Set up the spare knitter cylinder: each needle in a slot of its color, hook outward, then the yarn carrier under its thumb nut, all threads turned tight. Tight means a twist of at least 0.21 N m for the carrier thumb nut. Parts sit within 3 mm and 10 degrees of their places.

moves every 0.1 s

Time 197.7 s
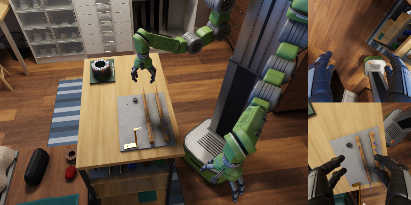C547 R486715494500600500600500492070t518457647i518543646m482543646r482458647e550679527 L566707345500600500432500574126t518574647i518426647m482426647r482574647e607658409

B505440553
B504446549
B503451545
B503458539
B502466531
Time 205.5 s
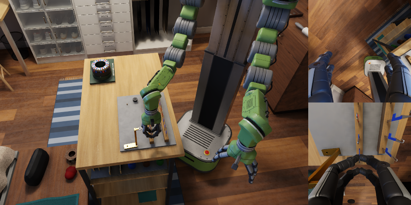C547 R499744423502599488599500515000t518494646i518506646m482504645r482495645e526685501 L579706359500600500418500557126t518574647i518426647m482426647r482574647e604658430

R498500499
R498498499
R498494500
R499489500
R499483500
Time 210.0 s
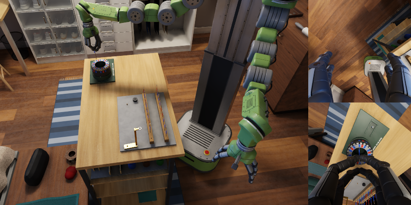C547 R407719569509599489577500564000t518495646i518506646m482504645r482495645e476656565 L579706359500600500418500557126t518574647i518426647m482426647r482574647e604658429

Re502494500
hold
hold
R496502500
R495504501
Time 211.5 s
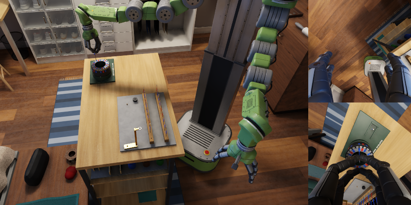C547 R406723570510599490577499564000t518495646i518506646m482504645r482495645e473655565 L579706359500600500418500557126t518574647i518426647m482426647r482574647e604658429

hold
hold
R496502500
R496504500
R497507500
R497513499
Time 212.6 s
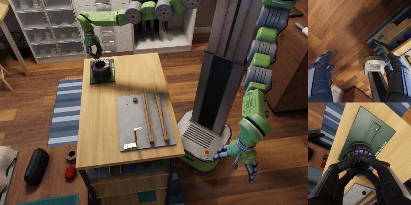C547 R406734569510599490577499564000t518495646i518506646m482504645r482495645e472657565 L579706359500600500418500557126t518574647i518426647m482426647r482574647e604658429

R496508500t500513493i500480489m500481489r500519489
Rt500499500i500499500m500499500r500501500
Ri500501500m500501500r500499500
R495503500t500499500i500501500m500501500r500499500
Rt500499499i500501499m500501499r500499499
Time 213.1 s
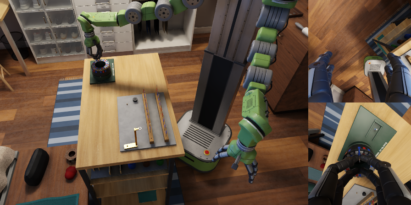C547 R406735570510599490577499564000t519492646i518508647m482507646r482492646e472658565 L579706359500600500418500557126t518574647i518426647m482426647r482574647e604658429

Rt500498499i500501499m500501499r500499499
Ri500502500
Ri500501500
R495498500t500496501i500505501m500506501r500495501
R496489500t500496501i500505500m500507501r500494501
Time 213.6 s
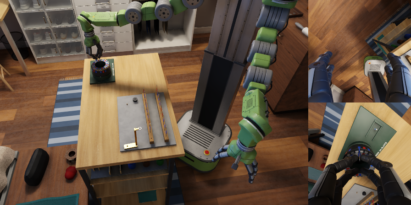C547 R406734569510599490577499564007t518488646i518511646m482510646r482489645e472657565 L579706359500600500418500557126t518574647i518426647m482426647r482574647e604658429

R502483492t500496501r500495501
R515481478r500497501
R528485463501501499500
R538491451501503499500i500501500
R543497445501505500500
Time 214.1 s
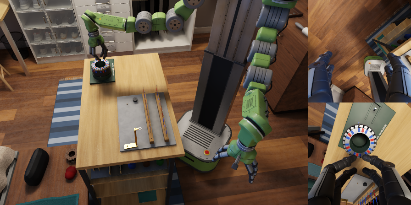C547 R419725553509599491579499561013t518486646i518514646m482514646r482486647e486668558 L579706359500600500418500557126t518574647i518426647m482426647r482574647e604658429

R545500444501506500500
R545502444500506500500
R544503444500507499500
R544503444501507499500
R545503444501507500500
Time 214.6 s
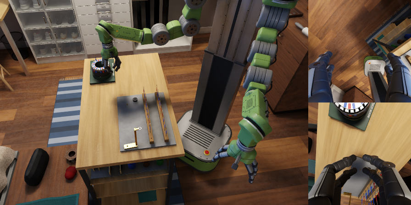C547 R442725523505600492586499552014t518485646i518515646m482514646r482486647e508679546 L579706359500600500418500557126t518574647i518426647m482426647r482574647e604658429

R545503444501507500500
R545502443501508500500
R544502443501508500500
R545503444501507500500
R545503445501507500500
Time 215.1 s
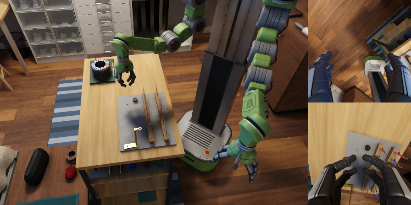C547 R465725493502600495592500540014t518485646i518515646m482514646r482486647e522685538 L579706359500600500418500557126t518574647i518426647m482426647r482574647e604658429

R545502444501507500500
R544502444501507500500
R544502444501507500500
R544502444501507500500
R544502444501507500500
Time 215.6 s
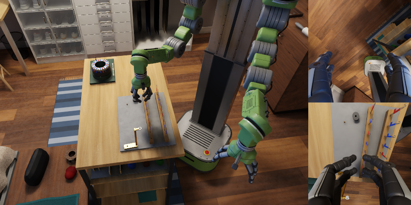C547 R486725467500600497596500529014t518485646i518515646m482514646r482486647e528687527 L579706359500600500418500557126t518574647i518426647m482426647r482574647e604658429

R545502444501507500500
R545501444501507500500
R544503445501507500500
R544505444500505499500
R540513450499503499500
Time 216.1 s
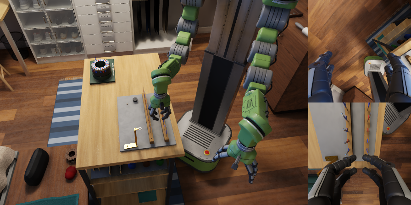C547 R511727434500600501599500517014t518485646i518515646m482514646r482486647e532684507 L579706359500600500418500557126t518574647i518426647m482426647r482574647e604658429

R532522460499502500500
R520526474
R509522488
R501515497
R498508500
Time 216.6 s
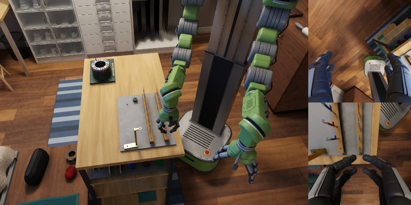C547 R519736425499600500599501515014t518485646i518515646m482514646r482485647e536684499 L579706359500600500418500557126t518574647i518426647m482426647r482574647e604658430

hold
hold
hold
R498512500
R498522501500500499500
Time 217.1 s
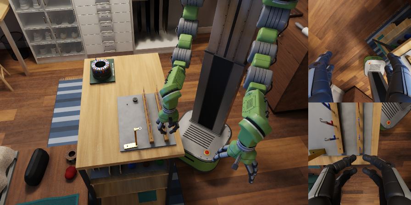C547 R519740425500600500599500516014t518485646i518515646m482514646r482485647e536685500 L579706358500600500418500557126t518574647i518426647m482426647r482574647e604658429

R499523502
R499516501t500502500i500498500m500498500r500503500
R499509500t500505500i500496500m500496500r500505500
Rm500496500r500505500
Rt500505500i500496500m500496500r500505500
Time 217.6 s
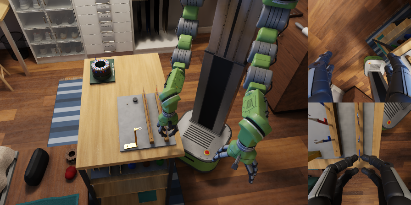C547 R519745426500600500599500515006t519490646i518511646m482511646r482490647e536687501 L579706359500600500418500557126t518574647i518426647m482426647r482574647e604658430

R498501500t500505500i500496500m500496500r500505500
Rt500505500i500496500m500496500r500505500
Ri500496500m500495500r500504500
R499500500t500501499i500499499m500499499r500502499
R499499500t500510494i500484492m500485492r500516491
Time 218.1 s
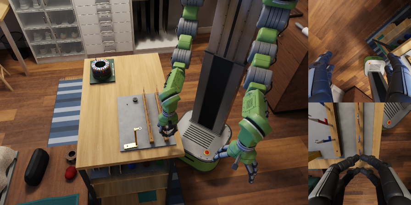C547 R519745426500600500599500515000t519494647i518509647m482507646r482494647e536687501 L579706359500600500418500557126t518574647i518426647m482426647r482574647e604658430

R499494500t500520488i500471482m500472482r500529481
R498489500t500526484i500464475m500465475r500536474
R498482500i500465476
R497477499
R491472499t500524485
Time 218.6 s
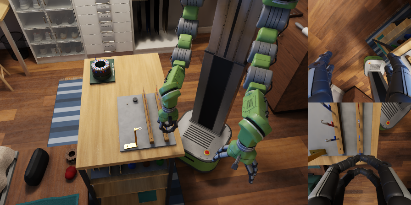C547 R519736426500600499599500516000t519496645i518507645m482506645r482496645e535685500 L579706359500600500418500557126t518574647i518426647m482426647r482574647e604658430

R482470498
R462475497
R444482498
R433488506
R434493517
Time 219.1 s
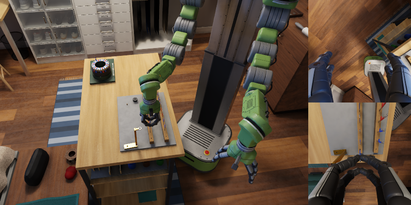C547 R494724428501600500599499515000t519496645i518507645m482506645r482496645e525677497 L579706358500600500418500557126t518574647i518426647m482426647r482574647e604658430

R441496534
R450497547
R458497556
R462498560
R464499560
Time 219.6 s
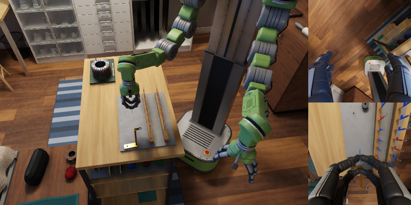C547 R471722455500600499599500516000t519496645i518507645m482506645r482496645e516681512 L579706359500600500418500557126t518574647i518426647m482426647r482574647e604658430

R464499559
R464500560501499500500
R464500561
R464499561
R463499561
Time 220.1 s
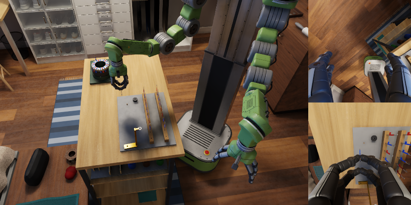C547 R454720488500600499599500516000t519496645i518507645m482506645r482496645e513682528 L579706359500600500418500557126t518574647i518426647m482426647r482574647e604658429

R463499561500500500500e494492525 Le503502499
R464500560
R464500559
R463500560
R463498560
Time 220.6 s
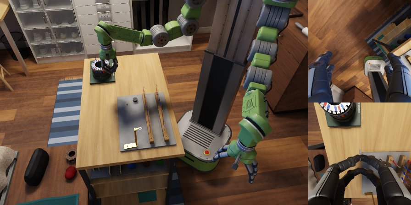C547 R437719520501600498599500516000t519496645i518507645m482506645r482496645e506679541 L579706359500600500418500557126t518574647i518426647m482426647r482574647e604658429

R464499560
R464499560
R463499560
R463500560
R464500558
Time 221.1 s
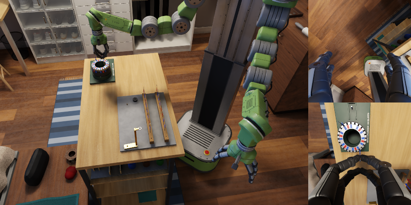C547 R420718553501600498599499516000t519496645i518507645m482506645r482496645e494672553 L579706359500600500418500557126t518574647i518426647m482426647r482574647e604658429

R467501552
R472502543
R481506528
R489508513
R494507503
